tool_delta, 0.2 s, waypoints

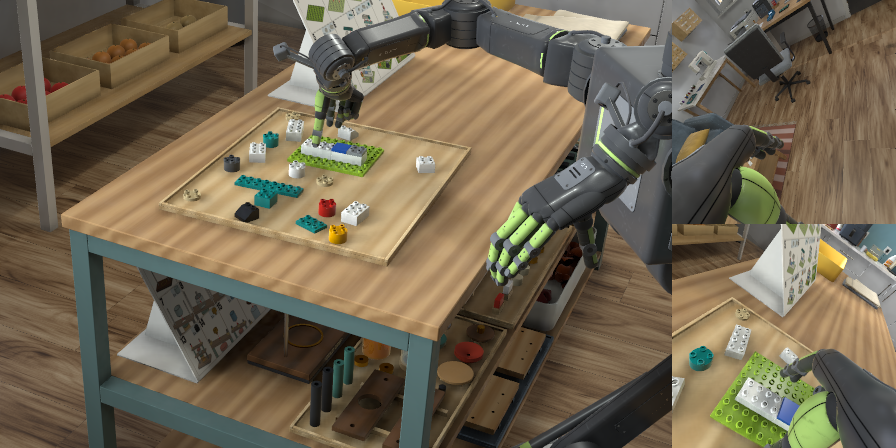R 17 835 1873, -13 99 5, 34 0 94, 87, tips 15 -5 124, 24 96 127, 6 99 125, -10 40 66, -21 39 60. L 268 619 1040, 0 100 0, 98 0 19, 96, tips 15 12 123, 21 -106 124, 4 -106 125, -13 -107 122, -28 -104 102. Base. Camera 912, 2 49 87, 100 -4 0

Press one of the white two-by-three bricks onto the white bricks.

R520494505503496472464t500522500i500485499m500481500r500500499l500500500 L500500500 B500500500
